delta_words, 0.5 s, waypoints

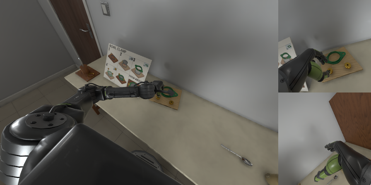R 489 185 -118, -5 37 93, 99 -6 8, 96, tips 15 -12 123, 21 106 124, 4 106 125, -13 107 122, -28 104 102. L 140 486 394, 31 94 13, -30 22 -93, 28, tips 15 -25 124, 24 -68 125, 6 -68 125, -10 -41 66, -21 -39 60. Base. Head 27 51. Camera 615, 0 77 63, 100 0 0

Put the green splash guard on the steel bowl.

R right 1 away 1 tipaway 0 L right 64 down 15 away 78 tipnear 6 cw 12 tipleft 8 close 1t500500500i500499500r500500500l500500500 B500500500
